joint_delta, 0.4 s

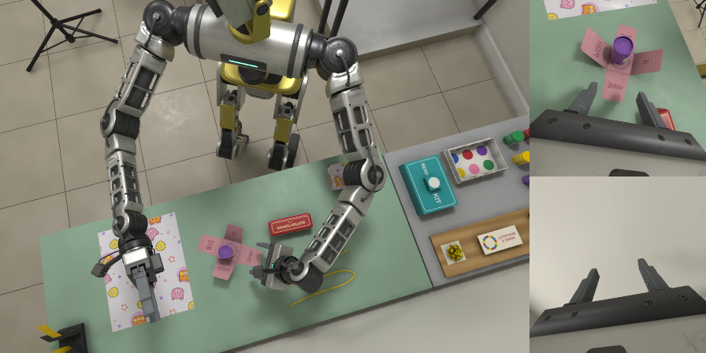R joints 66 19 -53 64 -12 6 -38, 715 -34 301, 74 62 26, 40 -8 -91, 70. L joints 71 32 -64 59 -80 81 -68, 573 148 66, 0 -58 -82, -100 0 0, 69. Torso joints 365. Base. Camera 524 159 940, -22 -6 -97, -24 97 0

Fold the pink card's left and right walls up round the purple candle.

R548565381475415719283500 L501500500500500501501500 B500500500
